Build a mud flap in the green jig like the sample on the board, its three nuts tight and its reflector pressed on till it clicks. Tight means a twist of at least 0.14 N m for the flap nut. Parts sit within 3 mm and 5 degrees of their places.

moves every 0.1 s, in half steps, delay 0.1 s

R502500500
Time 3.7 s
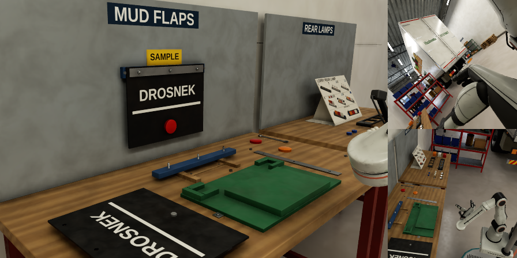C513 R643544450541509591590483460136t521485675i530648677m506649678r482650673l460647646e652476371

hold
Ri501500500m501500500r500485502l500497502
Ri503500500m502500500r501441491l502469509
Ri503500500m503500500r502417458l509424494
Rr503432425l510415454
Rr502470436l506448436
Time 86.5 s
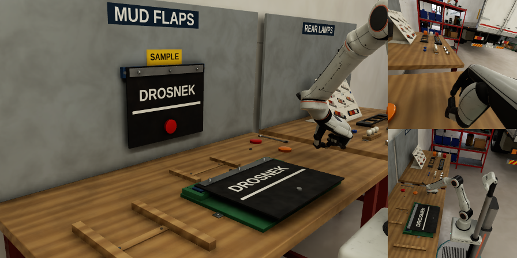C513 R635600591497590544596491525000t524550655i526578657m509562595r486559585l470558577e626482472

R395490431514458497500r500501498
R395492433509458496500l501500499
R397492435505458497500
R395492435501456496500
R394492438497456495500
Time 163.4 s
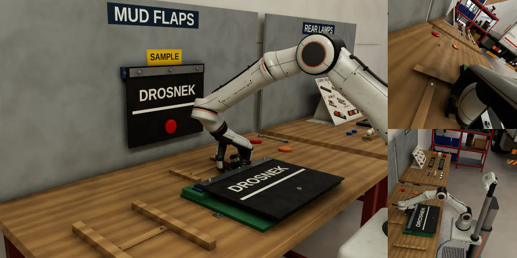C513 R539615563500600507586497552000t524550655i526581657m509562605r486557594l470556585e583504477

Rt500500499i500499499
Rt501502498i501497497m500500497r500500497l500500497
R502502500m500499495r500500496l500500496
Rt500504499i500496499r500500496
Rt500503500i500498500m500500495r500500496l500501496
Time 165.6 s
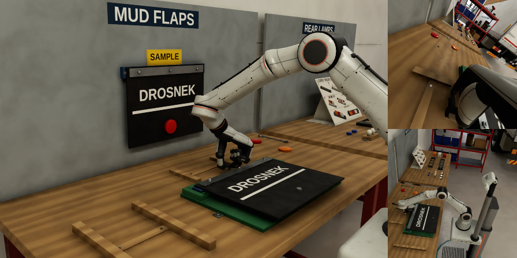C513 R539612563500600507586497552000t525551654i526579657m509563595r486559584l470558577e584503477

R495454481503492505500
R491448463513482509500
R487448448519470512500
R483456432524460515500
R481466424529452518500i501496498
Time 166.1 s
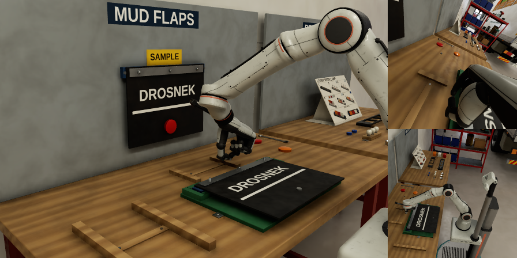C513 R536600554490598516575497566000t524551654i526579657m510563595r486559585l470557578e592491466

R478476417526446514500t500503499r500500499l500501499
R472482410518440508500t500504499m500500499r500501498l500501498
R468490411510440498500m500500497r500501497
R468494413501440487500l501501498
R469500425491444480500
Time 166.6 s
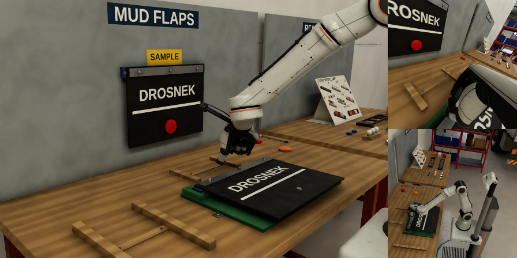C513 R527595532473594523532487594000t524551655i526579657m510563593r486560583l469558576e610477447

R469506433486446475500m500501499r500501499
R472510445484454475500
R477512456487464481500
R484512469491474488500
R491512480494484493500
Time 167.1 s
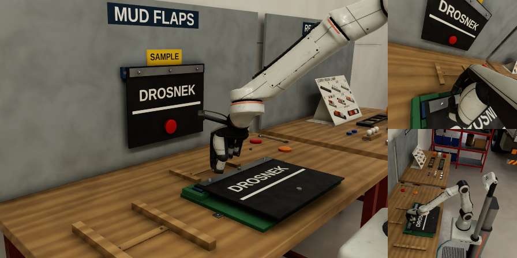C513 R521598515487599504489495599000t524551655i526579657m510564592r486560582l470559575e614475444

R498506490495492497500
R500502498
Ri500497499m500499501r500499500
Rt500503498m500499502r500499502l500499502
Rm499499503
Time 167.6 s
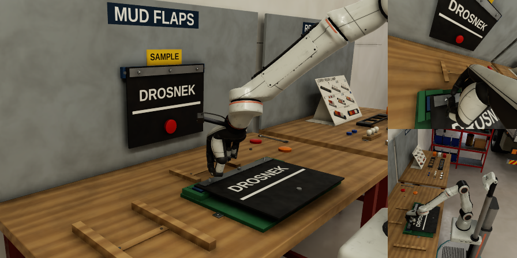C513 R520599513489599500483498599000t524551655i526579657m510563593r486560582l470559575e613475444

Rm499500503r500499502l501499502
hold
hold
hold
R500500498500500502500t501504499i501495498m500500499r499501499l500500499
R498502499499500504500t501504498m500501498r499501498l500501498
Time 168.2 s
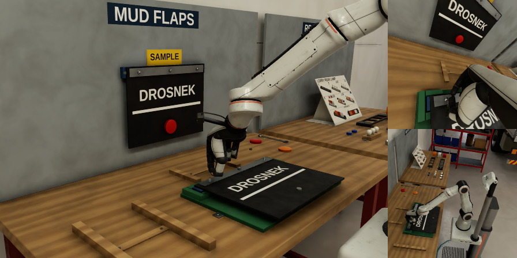C513 R520599513489599500483498599000t524551655i526579657m509562595r486559585l470557577e613475444

R495502497499500506500t501505498m500501497r499501497
R493502498500500508500i501495497m500501497r500501497l500501498
R493502498500500508500
R493504498498500507500
R496504499499500504500
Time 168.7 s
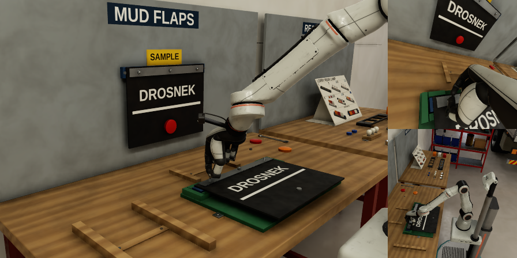C513 R517600512483599500483497599000t524551655i526579657m509564592r486560581l469559574e613475444

R498504499501500504500
R500504498
R502504500
R502504500
R502506500
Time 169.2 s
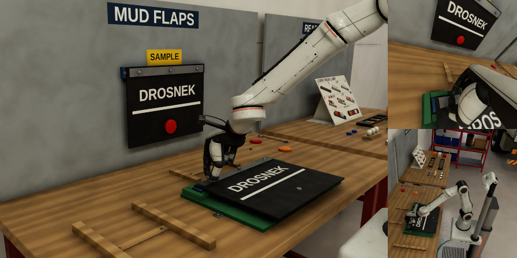C513 R516602512481598500484497599000t524551655i526579657m509564591r486560581l469559574e612476445

R502506500
R502506500
R504504499
R504502499m500500499r500501499l501500499
Rt501506498i501493497m500500498
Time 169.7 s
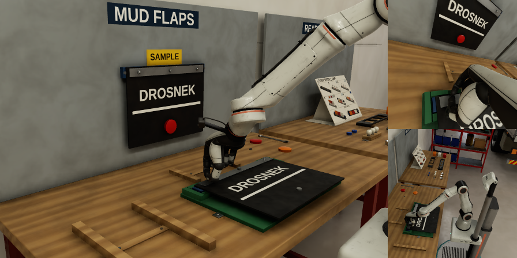C513 R516603512481598500484497599000t524551655i526579657m509564591r486560581l469559574e611476445

Rt501507497i501493496r500501498l500501499
Rt501508497i501492496
Rt501509496i502491495
R502504500498504499500t501510496i502490495
R502504500499516496500
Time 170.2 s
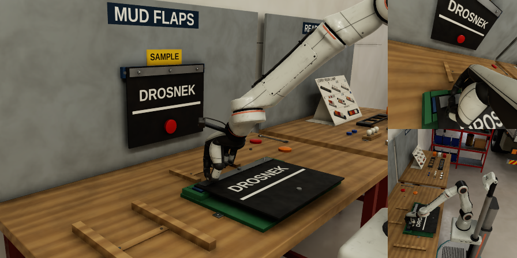C513 R516603512481598500484497599000t525551655i526579657m509564589r486561580l468560573e611476445

R502504500501530494500
R502504500498536492500
R500504500498536490500
R500504500498538490500
R502504501496538491500
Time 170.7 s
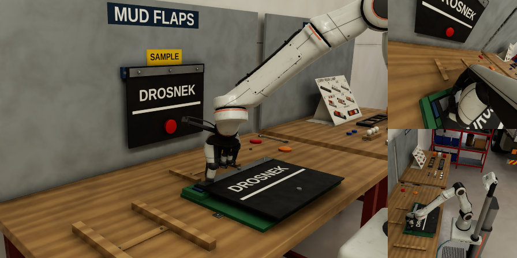C513 R516603512488599503512498599000t524551655i526579657m509564589r486561580l468560573e604479446

R502506501496536491500
R502506501496538491500
R502504501496538491500
R502504501494536493500
R502504501494536493500
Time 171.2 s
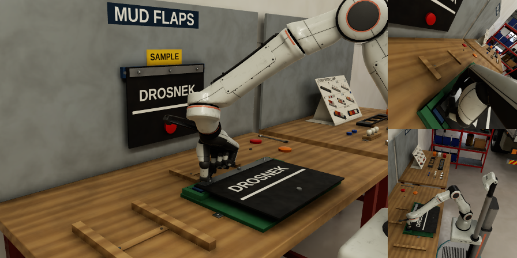C513 R516603512497600503545499589000t524551655i526579657m509564589r486561580l468560573e593484448

R502504501494540493500
R504504501495554497500
R504504501498564500500
R504504501498568500500
R504504501498570499500
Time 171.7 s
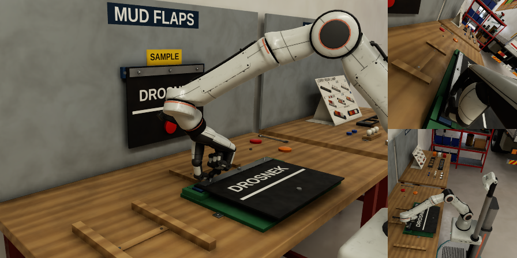C513 R517603513500600500581500558000t524551655i526579657m509564589r486561580l468560573e582493454

R504504501498570499500
R504504499498568500500
R504504499498568500500
R504504499498570500500
R504504499498568500500
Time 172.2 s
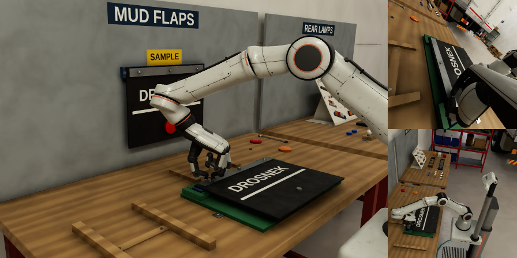C513 R517603512500600500600500498000t523551655i526579657m509564589r486561580l468560573e573506463

R504502499498570500500
R504502499500570500500
R502502500500570500500
R502502500499568502500
R502502500499568502500
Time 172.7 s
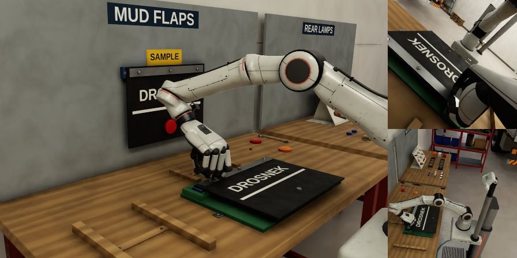C513 R518603512501600500574499433000t524551655i526579657m509564589r486561580l468560573e573514475

R502500500499568502500
R502500500499564502500
R502500500499542502500
hold
hold
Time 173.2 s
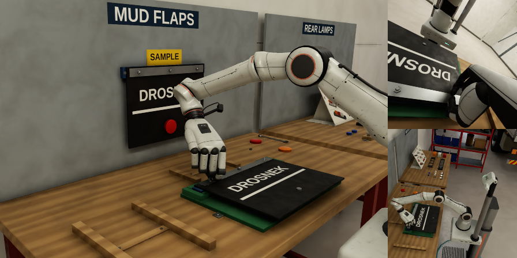C513 R518603512501600500539499408000t524551655i526579657m509564589r486561580l468560573e577512478

hold
R502496500
R500492502
Rt502509496i501492496
Ri502491495
Rt503510495i502490495
Ri502490494
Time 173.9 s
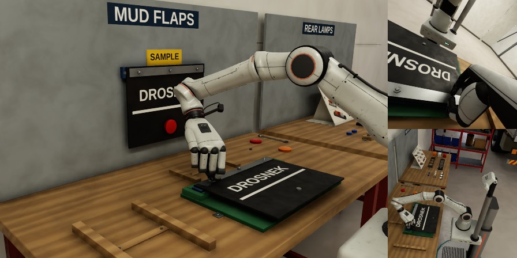C513 R517603512501600499539499408000t524552655i526579658m509564589r486561580l468560573e578511479

Ri502489494
hold
hold
R504498499
hold
hold
hold
R502498500
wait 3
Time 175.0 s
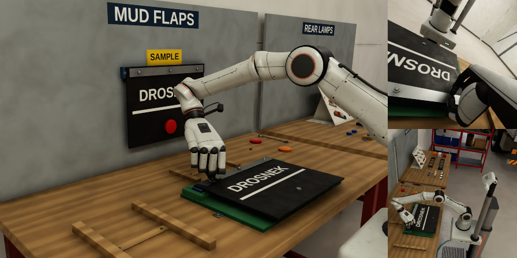C513 R517603512500600499539499408000t525551655i527579658m509564589r486561580l468560573e578511479

R504496499500486502500t501508496i501492496
R504494499500468502500t500502499i500498499
R504494499502448501500t500499500i500501500
R503496497502430500500t500498500i500502500
R503498497502410500500t500497500i500503500
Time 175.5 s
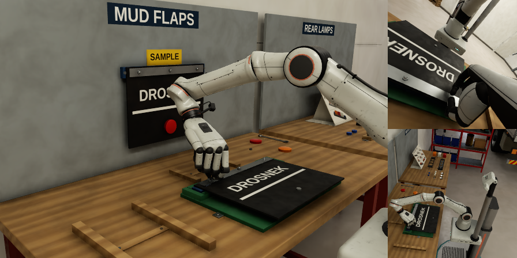C513 R518602512498600500569501428000t525550656i527580658m509564589r486561580l468560573e575512475

R501500498501396498500t500497500i500503500
R501500498503388497500i500504500m500499502r500499502l500499502
R503500497503388497500i499503500m500499503
R504498499503388497500t499501499i499501499m500499508r500496505l501498504
R502498500506388499500t499502499m500500509r500497509l502496505
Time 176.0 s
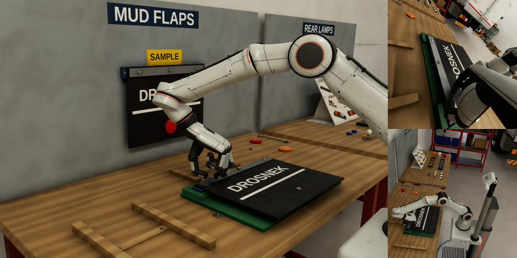C513 R518603512498600499599502511005t525547656i526584658m509563592r486560582l468559574e574505463

R502498500504388499500m500500509l502497505
R502498500504390499500m500499505r500501505l501498504
R502498501504394501500t500501500m500500503r500500502
R501498498502398501500r500500502l500500502
R501498498502400501500m500500502l500501502
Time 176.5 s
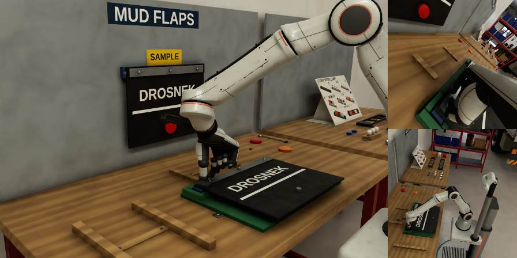C513 R518603512500600499542501591002t524549655i526584657m509562602r486557591l470555581e590486450

R502498500502402501500r500500502
R502498500503410503500m500500502l501501502
R502498500503420503500
R501500498500428502500r500500501
R501498498500440502500l500500501
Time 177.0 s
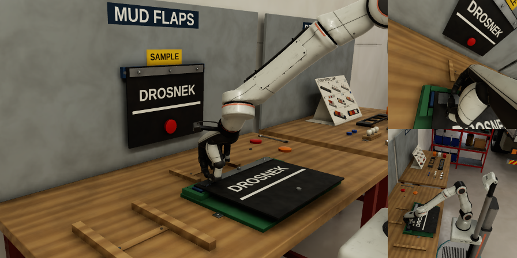C513 R517603512501600500454500589002t524549655i526584657m509562605r486557593l470556584e610477447

R502498500501470504500
R502496501
R502498500499500502500
hold
hold
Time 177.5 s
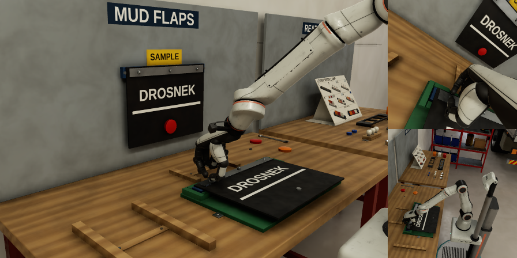C513 R517603512499600500443499582002t524549655i526584657m509562605r486557594l470556585e612476447

hold
hold
R502498500500504500500t500504500i500495500
R502498500500508500500t500505500
R502500500500512500500i500494500
R502500500500518500500t500500499i500499499
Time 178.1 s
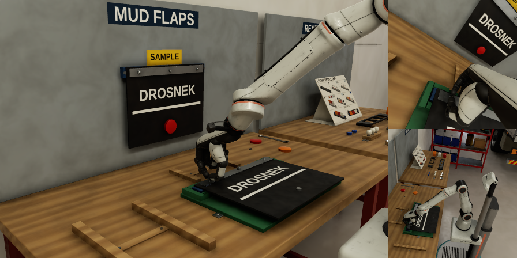C513 R517603512499600500446500584000t524552655i526581657m509562605r486557594l470556585e612476447

R502500500500522500500t501503497i501496497m500500499r500500499l500500499
R502500500500528500500t501507496i501492496m500500496r500500496l500500496
R504498499500538500500t502510495i502490495m500500495l501501496
R504498499500552500500m500500495r500500496l501501496
R504500499498572500500t501511495i502489494m500500496r500500496l501501497
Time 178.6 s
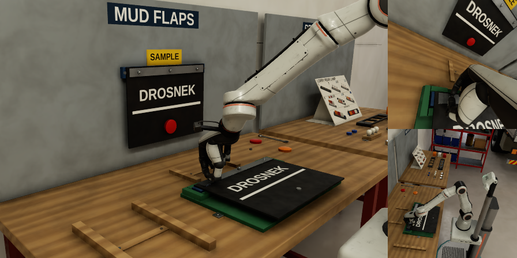C513 R517603512499600500472500596000t524552655i526580657m509562600r486557590l470556581e608477446

R501500498498588500500m500500496r500500496l501501497
R501498498498598499500m500500496r499501496l500501497
R501498498498600499500t502511495m500500496r499501496l500501497
R501500498498604499500m500500496r500501496l500501497
R502500500498606499500m500500496r500501496l500501497
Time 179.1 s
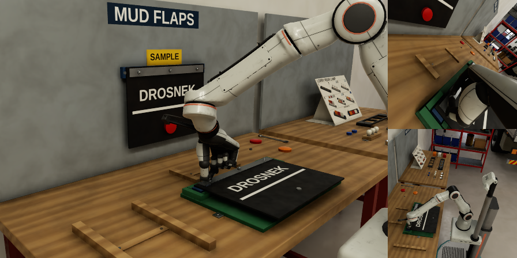C513 R517603512498600501555500584000t524552655i526580657m509562594r486558584l470558576e591485449

R502500500496610499500
R502500500496612501500m500501497r499502498l500501498
R500500500496612501500
R500500500496610501500
R500500500497610503500m500501500r500502499
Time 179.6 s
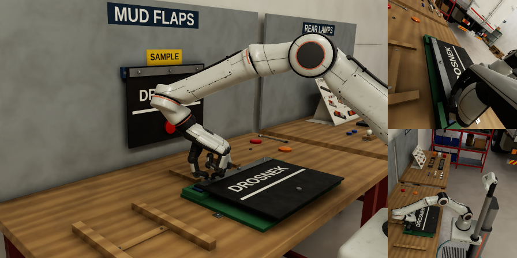C513 R517603511500600501600501495000t524552655i526580657m509563589r486560580l469560572e573504462

R498500500497612503500
R498500500497608503500
R499500502497602503500
R500500502497584503500
R500500502499548504500
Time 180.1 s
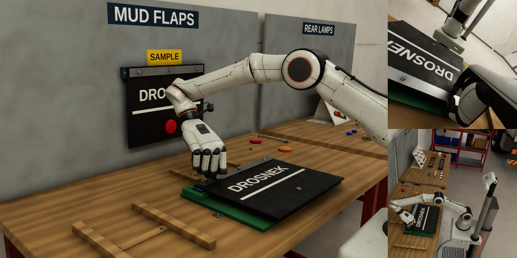C513 R516603511501600500550500414000t525552655i526580657m509564589r486561579l469560572e574513476

hold
hold
R502498500500500500500
hold
hold
